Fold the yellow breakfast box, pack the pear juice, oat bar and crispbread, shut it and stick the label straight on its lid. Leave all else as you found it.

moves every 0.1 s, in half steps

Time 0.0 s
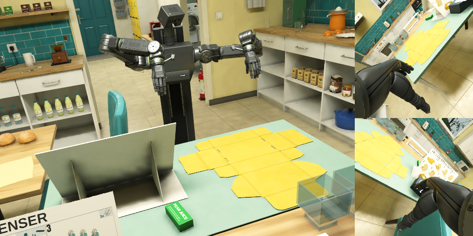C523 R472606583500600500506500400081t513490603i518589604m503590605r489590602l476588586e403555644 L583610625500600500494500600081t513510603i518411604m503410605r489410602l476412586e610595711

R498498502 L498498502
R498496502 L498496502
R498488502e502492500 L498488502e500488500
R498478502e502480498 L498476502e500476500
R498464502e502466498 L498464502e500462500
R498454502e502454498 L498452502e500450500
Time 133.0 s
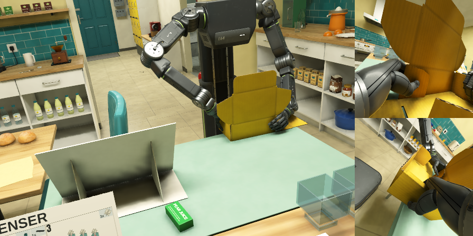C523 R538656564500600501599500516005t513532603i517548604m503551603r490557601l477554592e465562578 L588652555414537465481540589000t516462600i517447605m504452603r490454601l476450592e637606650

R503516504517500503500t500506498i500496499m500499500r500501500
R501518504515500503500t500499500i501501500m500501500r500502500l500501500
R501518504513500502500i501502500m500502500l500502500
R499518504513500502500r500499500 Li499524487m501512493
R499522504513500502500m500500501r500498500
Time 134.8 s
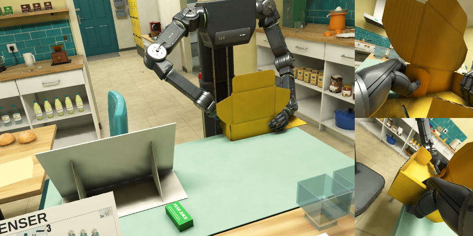C523 R539658565498600509599500517028t515522603i517562605m503562604r489562602l476565592e467565578 L589652555414537465481541589003t518464601i519446605m507450604r490454601l476449592e637606650

Rt500473501i500520501m500520501r500519501l502515499 Lt499502500i500499500m501498500r500497500l500497500
Rt498480500i500514500r500515500l501511498 Lt499502500i500498500m501498500r500496500l500497500
Rt498490500m500508500l501507497 Lt498508501i500494500m501494500r500492500l500493500
Lt496520503i499487500m500486501r500488501l500488500
Lt495528503i500485500m498486501r500484501l500487500
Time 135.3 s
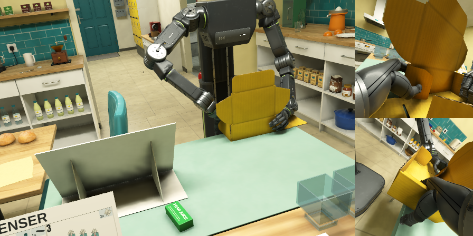C523 R539658565499600509599500516068t513499604i517579605m503579605r489580602l476578591e467565578 L589652555414537465481541589027t515477603i519436605m508440605r490443602l476439592e637606650

Lt495527501i499491500m498488501r500486501l501489499
L498500498t496521499i499498500m497494500l501493499
Lt499505500m497497500
Lt501494501l500498500
Lt501490501
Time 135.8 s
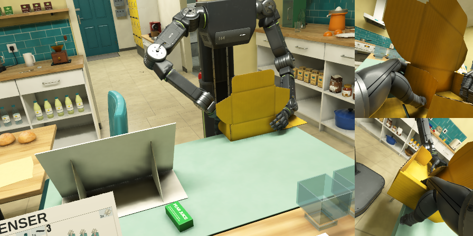C523 R539658565499600509599500516068t513499604i517579605m503579605r489580602l476578591e467565578 L589652555414537465481541589052t512496604i518431605m504432605r490431603l477429592e637606650

Lt501491500
Lt501493500
Lt501495500
Lt501496500
L500500498502502500500
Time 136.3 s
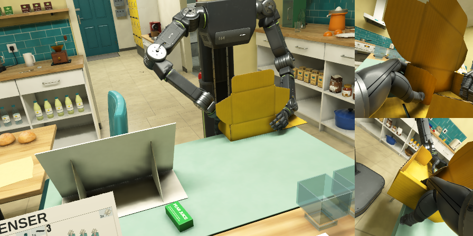C523 R539658565499600509599500516068t513499604i517579605m503579605r489580602l476578591e467565578 L589652555414537465481541589045t513489604i518431605m503432605r490431603l477429592e637606650

L499498496515506503500
L499496496529510505500
L501496496540512507500t500499500
L504496497546512508500
L506496499546512508500t500501500
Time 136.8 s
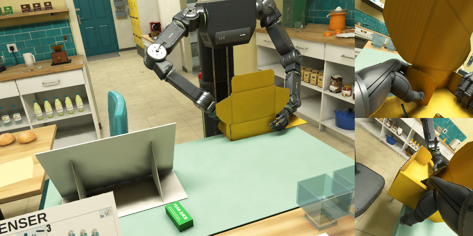C523 R539658565499600509599500516068t513499604i517579605m503579605r489580602l476578591e467565578 L588651555411539477485524596044t513488604i518431605m503431605r490431603l477429592e644602646

L509496503546512508500
L513496506542510509500
L520496511536506508500t500501500
L540494521523502506500
L560492528509498503500t500501500
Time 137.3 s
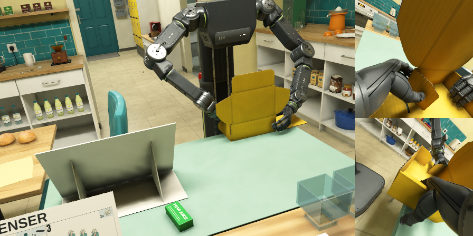C523 R539658565499600509599500516068t513499604i517579605m503579605r489580602l476578591e467565578 L592650557408538492490497599045t513489604i518431605m503431605r490431603l477429592e656593639

L584488527497492492500
R493516505 L598482525488490478500t500503500i500498500m500497500r500497500l500498500
R493496505509502503500 L593474540483492460500t500506500i500495500m500494500r500494500l500496500
R493470505506502501500 L576468559479496449500
R495444505502502500500 L555468578475500441500
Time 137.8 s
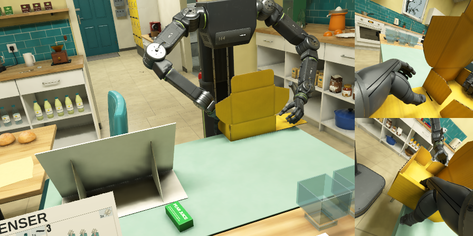C523 R538656565498599510599500516068t513499604i517579605m503579605r489580602l477578591e467564578 L610647565418555484485507599056t513495604i518427605m503426605r490426603l477425592e667587651

R497420505498502498500l500503499 L540472588473502440500l500499500
R499404504494500499500 L531480594471500442500
R502400502491500497500 L523490593470496445500
R510402500487502498500 L514500591466488445500
R524410498483504497500 L510508588464480446500
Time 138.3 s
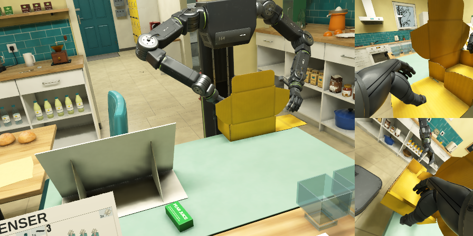C523 R539638565499600504599500515068t513499604i517579605m503579605r489580602l477581589e460554579 L616644582444577468490532594057t513496604i518426605m503426605r490425603l476424591e669584675

R557436500477510496500 L509514586462474448500
R590470502473514495500 L514522587460470448500
R598512505477514494500e550552475 L516536589458468449500
R586550503e553582488 L520554590459466451500
R555590500e545602510 L520584576464468456500
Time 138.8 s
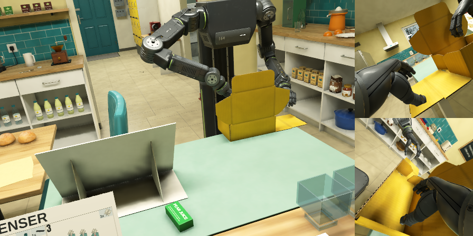C523 R554636564501600490600500508068t513499604i517579605m503579605r489580602l477581589e465556576 L620649596479576438489561578057t513496604i518426605m503426605r490425603l476424591e627596705

R528618499e539608525 L516602552467472463500e278532453
R510624500e531602535 L507584527475480476500e375526439
R504616501 L502552512
R501592504
R501570504 L499508504
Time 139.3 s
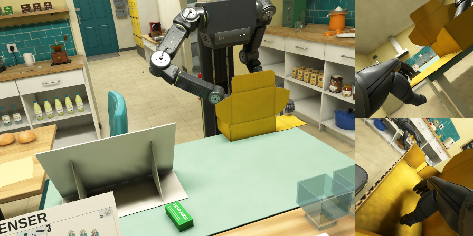C523 R556657564502600490600499507068t513499604i517579605m503579605r489580602l477581589e472574580 L622661600496569427491572569057t513496604i518426605m503426605r490425603l476424591e599601699

R499542504
R498522502
hold
R496520501500500500500
hold
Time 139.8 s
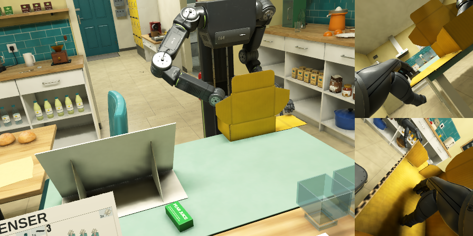C523 R557659564502599489600499507069t512498604i517579605m503579605r489580602l477581589e473576581 L622661601496569427490572569057t513496604i518426605m503426605r490425603l476424591e598601698

Rt501502501i501500501m501501500
Rt501503501
hold
Ri502501500 L501502496
hold
Rt501503501
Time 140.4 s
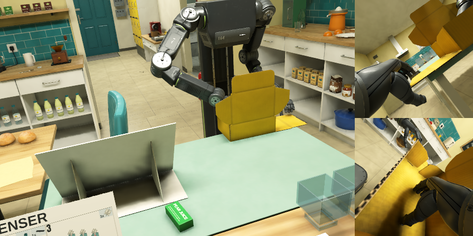C523 R557659564502599489600499507069t512498604i517580606m504580605r489580602l477581589e473576581 L622661601496569427490572569057t513496604i518426605m503426605r490425603l476424591e598601698

L501502496
hold
Ri501500500
Rt500508501i500497501m500498500
Rt500515501i500493501m500496500
Rt501521500i500490501m500495500 L503502483
Rt501520500 L512508453e532518476
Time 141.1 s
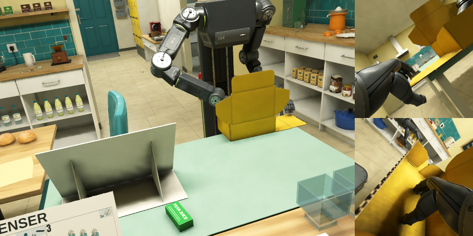C523 R556659564502599489600499507067t512499605i517580606m504577605r489580602l477581589e473576581 L622661600496569427490572568057t513496604i518426605m503426605r490425603l476424591e599601698

Rt501518501 L517508436
Rt501514501i501492501 L517506438502502502500
Rt501510501i501494501m500501500 L512480455
Rt501508500i501495500m500502500 L506438475501500504500
Rt500506500i500496500m500503500 L499402486499498504500
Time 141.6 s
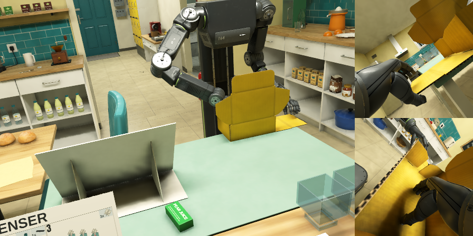C523 R556659564502599489600499507067t512499604i517580605m504576605r489580602l477581589e473576581 L625657590495569428490572569057t513496604i518426605m503426605r490425603l476424591e605604694

Rt500505500i500497500 L493382493499498508500
Rt500505501i500498501 L480376491498500511500
Rt500504501m500502500 L463378486497502515500
R496520501t501503501 L444388484495504517500
Ri501499500 L431402480494502521500
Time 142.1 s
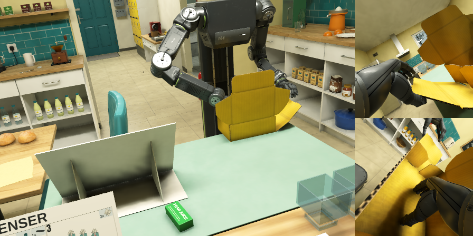C523 R557659564502599489600499507068t512498604i517579606m504578605r489580602l477581589e473576581 L619634589489567427484571568058t513497604i518426605m503426605r490425603l476424591e612598705

L416420475492498522500t500498500
Rt501504500 L401434469490490522500
L398466466491488520500t500497501
L408508464493492518500
Rt501503501 L428550464497508515500t501498501
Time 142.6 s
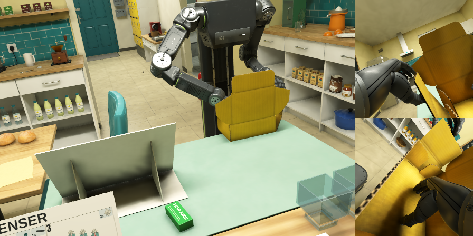C523 R556659564502599489600499507069t512499604i517580605m504579605r489580602l477581589e473576581 L600626583484562423471572563056t511494605i518426605m503426605r490425603l476424591e599598703

L451584466500526510500e536534451
L470584469505544505500t502501500e627540451
L483560473512558498500
Ri501499500m500501500 L487530476519564491500
L490514477522568486500t501502499
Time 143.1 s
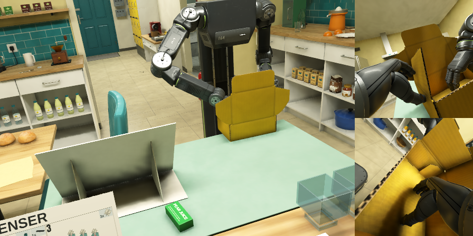C523 R557659564502599489600499507069t512498604i517580605m504579605r489580602l477581589e473576581 L593637578463563432488569571056t513494605i518426605m503426605r490425603l476424591e619604693

L489508482525568479500
L487508484524566475500
L487510484527562469500
L485512486528560464500
L488514488527558459500i501500501
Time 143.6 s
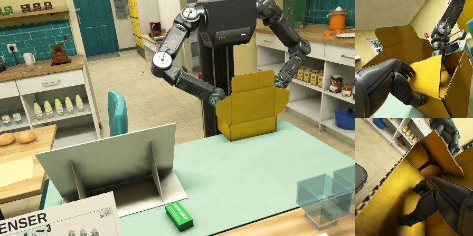C523 R557659564502599489600499507069t512497604i517579605m504579605r489580602l477581589e473576581 L588638575452581466536554576059t512497604i517425605m503426605r490425603l476424591e661593664

L490518490524556455500t502498501
L490520492522554453500
L491520494522554451500m500501501
L495516495516546456500t501497501i500499500r500501500l500501500
L501512496513532469500t500490500i500502500m500503500r500504500l500504500
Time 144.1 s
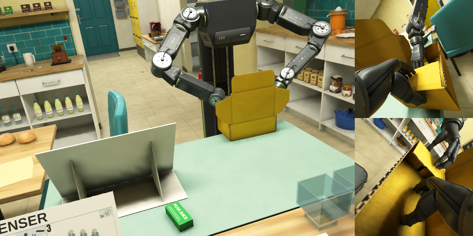C523 R557659564502599489600499507069t513498604i517579605m504580605r489580602l477581589e473576581 L587642575470595490573529562057t513495605i518425606m503425605r490426603l477425592e670568626

Rt500503500 L504506497507516482500r500500499l500502500
Lt500492500i500503500r500499500l500498500
Lt500491499i500505500m500505500r500505500l500503500
Lt500490499i500505500m500506500r500506500
Li500505500m500507500r500507500l500506500
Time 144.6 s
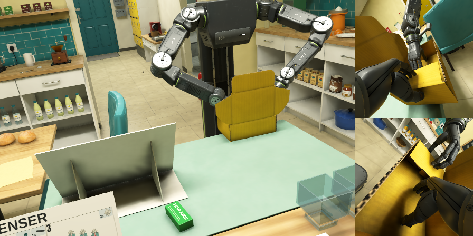C523 R557659564502599489600499507070t513498604i517580605m504580605r489580602l477581589e473576581 L587643575475596494577524560046t513488605i518431606m503428605r490429602l477430592e669561619

Lt500493499i500503499m500506500r500507500l500504500
Lt500495499r500507500l500504500
Lt500497500i500499500m500503500
L498502498500502498500t500498500i500498500r500501500
L494510499502514487500t501498500i500498500m500501500
L490518500506530475500t501498500
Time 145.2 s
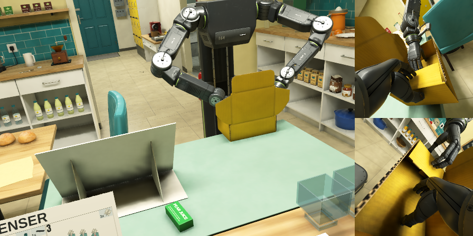C523 R557659564502599489600499507070t512498604i517580605m504580605r489580602l477581589e473576581 L587643575476597494578523558044t512489605i518432605m503432605r490432602l477435592e668561617

L490534500507544462500t500499500i500499500
L494548501506552454500t501496500
L502564500503544461500t501491499i500502500m500503500r500501500
L510570500501528473500
L512558500i500503500m500504500r500502500l500501500
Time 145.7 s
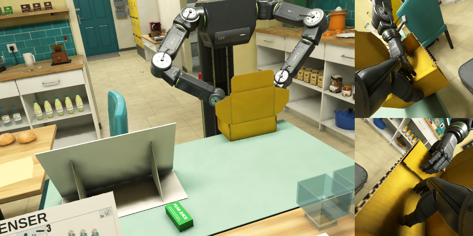C523 R556659564502599489600499507070t513498604i517580605m504580605r489580602l477581589e473576581 L587651575498600500594502534040t513486604i518433605m503432605r490432602l477435592e653550599

L510536500t500494500i500504500m500505500l500502500
L508516501t500494500i500505500m500505500r500503499l500503500
L506504501t500493499i500505499m500506499l500503500
L507502503t500491498i500506499m500506499l500504500
L507500503t500491498i500506499m500507499r500501500
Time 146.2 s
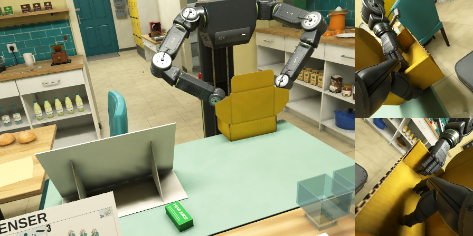C523 R556659564502599489600499507070t513498604i517580605m504580605r489580602l477581589e473576581 L589656576500600500595500532028t513478604i518438605m503437605r490436601l477438592e651553599

L507498503t500491498i500506499l500503500
L509498503t500490498i499507499m501508499l501501500
L509496503t500489497i499508499m501508498r500501500l501502500
L509496503t501489497i500509499m501510498r500502500
L511494504t501488497i500511498m500511497l500502500
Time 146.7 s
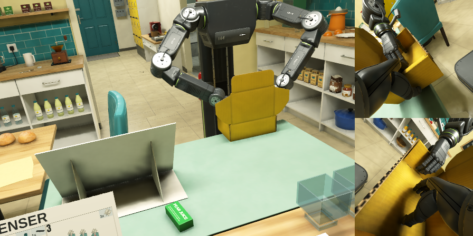C523 R556659564502599489600499507070t513498604i518580605m504580605r489580602l477581589e473576581 L589656576500600500595500532024t513475603i517439605m504438605r490436602l477439592e652552599

L511494504t501488496i500512497m500512496
Lt501488496i499512497r500503500
Lt501487496i499513497m500513496l500503500
L505498503t501488496i500512497r500502500
L502500502t501487496i500512497m501511497r500502500l501504499
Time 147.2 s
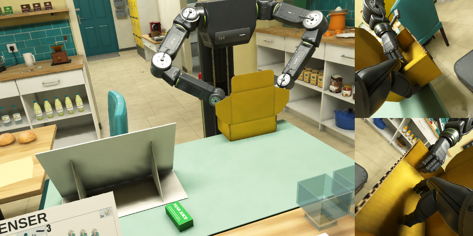C523 R556659564502599489600499507070t513498604i518580605m504580605r489580602l477581589e473576581 L591655576500600500595500532012t513469602i517444605m503443605r490439602l477441592e653552600

Lt501486494i500512496m501511496r500503500l500502500
Lt501485494i499513496m501511496l500502500
Lt501484493m500510496r500503500
Lt502483493i500510497m500509497r500503499l500502500
Lt503482492i500510496r500503499
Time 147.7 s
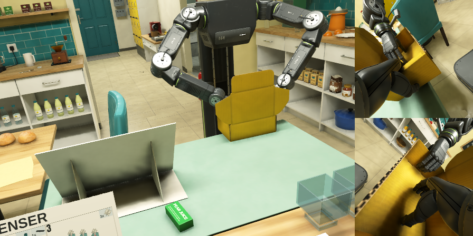C523 R557659564502599489600499507070t513498604i518580605m504580605r489580602l477581589e473576581 L591656576500600500595500532005t512467602i517450604m503449604r490444601l477445592e653552600

Lt503480491i500511496m501509497r500503500l500502500
L500500500t503479490i499512495m501510496l500502500
Lt503478489i500513495m501511496r500502500
L500504500502500502500t503477489r500503499l501502500
L500512502511500502500t504475487i500515494m500512495l501503499
L498520502515500505500t502484493i499509497m500507497r500502500l500502500
L499522504517500505500t500497499i499501500m500501500r500499500l499500500
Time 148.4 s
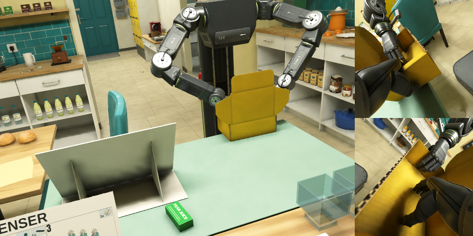C523 R557659564502599489600499507069t513498604i517580605m504580605r489580602l477581589e473576581 L591656576499600503595500532004t512467603i518451604m504450604r490447601l477447592e652552599

L499522504515500503500t500501500i499499500m500499500r500498500l499498500
L501520504513500504500i500498500m500498500l500498500
L501522504
L503526504513498504500i500499500r500501500
L503528504r500502500l501499500
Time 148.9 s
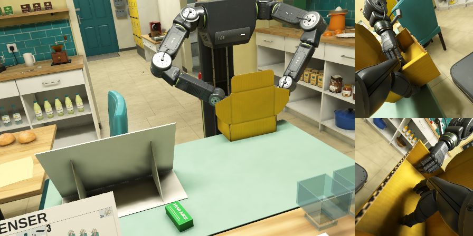C523 R556659564502599489600499507069t512498604i517580605m504580605r489580602l477581589e473576581 L590657577497600508595500531009t511470603i518449604m504448604r490446601l476445592e650552598

Li500501500
Lt502496499i500502500
L505526505m500501500
Lt502494498
hold
Lt502493498
hold
Lt503492497
R498504500 L505522505t502502501i500500501m499502501r500502501l502505500
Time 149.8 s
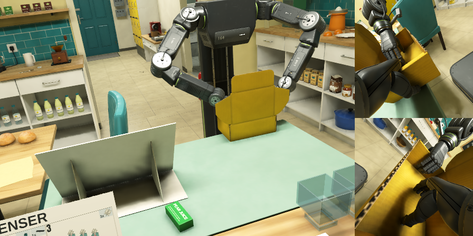C523 R556659564502599489600499507069t512498604i517580605m504580605r489580602l477581589e473576581 L590657577498600508595499531008t511471603i518451604m504449604r490447601l475445592e649552598

R498464500500500500500 L505516503t501504501i500501501m499503501
R498422502 L504510501i500502501r500503501l502505500
R497382505502500500500t501499500e455448496 L504502499511498504500i500504500m500505500r500504500l502505500
R490364512508500501500e452432492 L504496501i500504500m500505500r500505500l501505500
R475362521516500501500e448422495 Li500505500m500505500r500505500l501500500
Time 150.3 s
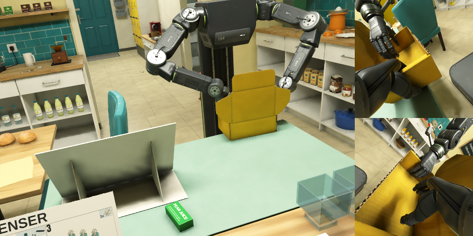C523 R555645564501599490600499506068t512499604i518579605m504580605r489580602l477581589e467570581 L590657576497599511595499531010t512476604i518454605m503453606r490452602l476452592e649552597

R468378526523498502500 L502500502i500504500m500505500r500505500
R474416523 Lt502484496i499506497m500503498r500506500l502502499
Lt505467486i499513492m501507495r500505498
Lt508455473i498520487m501511492r501508496
Lr501509495l500502499
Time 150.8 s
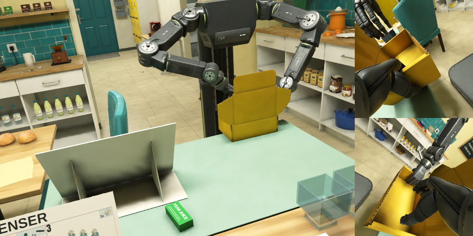C523 R551629567501600499600499507068t513499604i518579605m504580605r489580602l477581589e460560581 L590657576496599512595499532004t512473604i515457604m503455605r489455603l477453592e649551597

Li501523487m500513493
hold
L501502504m499513493 B500499501
B502494506
B505487514
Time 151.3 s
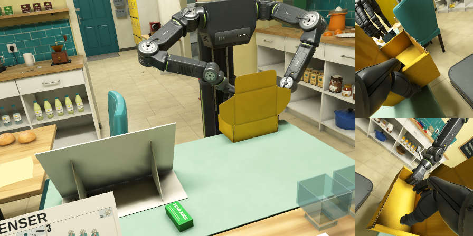C523 R551629567501600500600500508068t513499604i518579605m504580605r489580602l477581589e460560580 L590657576496599513595500532003t512472604i517457605m502456605r489456602l477454591e649551597

B508478522
B511470530
R496500499 B514462538
B517456545
Lt505460474i499524486m503511494r502506497 B520450551
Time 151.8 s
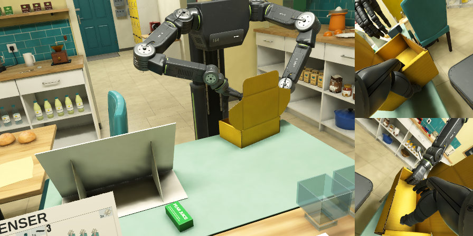C523 R549629556501600500598500519068t513499604i518579605m504580605r489580602l477581589e457560559 L587657570494599513590500543003t513472604i517456605m501457605r489458602l477455591e642552598

B523446557
B525441562
B526438565
B527435567
Lt504460474r500505497 B527434569
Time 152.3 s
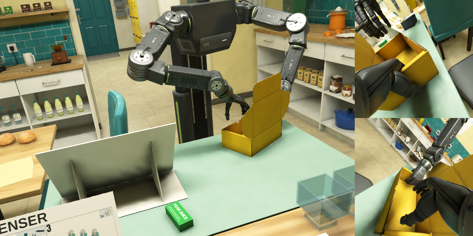C523 R548629535501600500591499541068t513499604i518579605m504580605r489580602l477581589e458560517 L582657557492599511578500562003t513472604i517456605m503457605r490457602l477455591e630552596

B528433570
B528434569
B527436567
B525439564
B524442560
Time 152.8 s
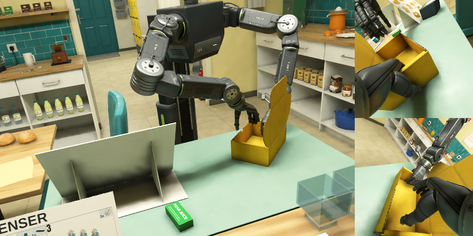C523 R553629512501600500579499562068t513499604i518579605m504580605r489580602l477581589e470560474 L580657542489599509561500579003t513472604i517456605m503457605r489457601l477455591e617552592

B522447555
Lt503460474i498524485r502506497 B519452550
B516458543
B514465536
B511472528
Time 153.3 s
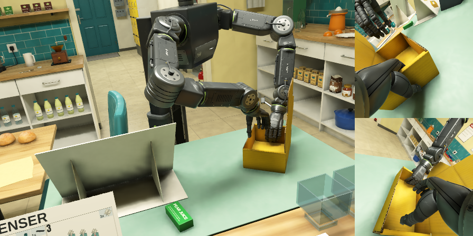C523 R559629498501600500567499574068t513499604i518579605m504580605r489580602l477581589e484560445 L581657531488599507546499589003t513472604i518456605m503457605r490457602l477455591e609552587

Li498523486r500505498 B507480521
B504488512
hold
Lt503460474r501506497
hold
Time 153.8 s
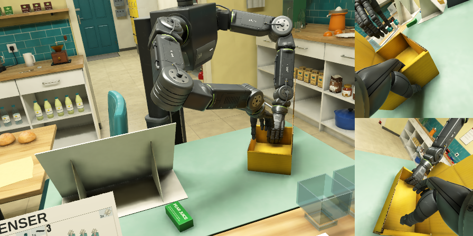C523 R561629495501600500564499577068t513499604i518579605m504580605r489580602l477581589e488560439 L582657529488599506543500590003t513472604i517456605m503457605r489457602l477455591e608551586

hold
hold
R452498492500504500500i500501500 L519500525500510500500
R406494485500508500500t500499500m500501500r500501500l500501500 L538498550500522500500
R373494472500514500500 L556498571500530500500e509492541
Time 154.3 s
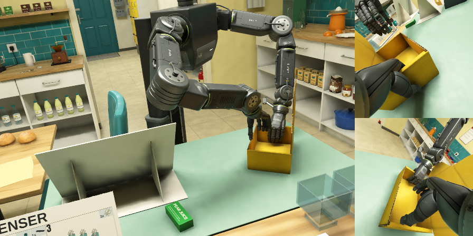C523 R556629493501600500565499576069t513499604i518580605m504580605r489580602l477581589e483559438 L584657531488599507547500588003t512472604i517456605m503457605r489457602l477455591e608551587

R369494463500514500500 L559500581500534500500t502460474e509498547
R389496451500516502500 L561500580500534500500e508504543
R414498438498514502500 L561500578502536500500e506508542
R442502415498514502500 L563500576502536500500e503512548
R460504393500514502500 L560500571502534500500t501467483i499519490m501509495r501505498e500516547
